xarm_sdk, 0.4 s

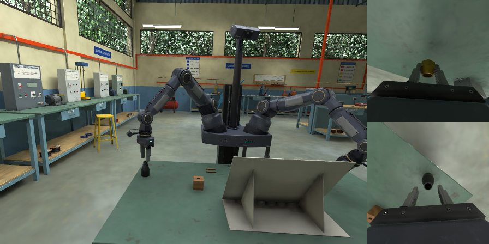R 418 -550 106, 0 0 -100, -74 -67 0, 50. L 449 432 66, -39 -29 -87, 61 -80 0, 34. Base. Camera 1428 -295 515, -98 -5 -19, -6 100 3
right.set_servo_cartesian([417.8, -550.4, 106.2, -179.8, -0.1, -47.9])
right.set_gripper_position(390)
left.set_servo_cartesian([449.1, 431.9, 65.8, -179.9, 29.1, 37.3])
left.set_gripper_position(260)
base.move(0.0, 0.0, 0.0)

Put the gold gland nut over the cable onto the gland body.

right.set_servo_cartesian([418.0, -550.5, 106.3, -179.8, -0.1, -47.9])
left.set_servo_cartesian([449.4, 432.4, 68.6, -179.9, 29.2, 37.4])
left.set_gripper_position(0)
base.move(0.1, 0.1, 0.0)
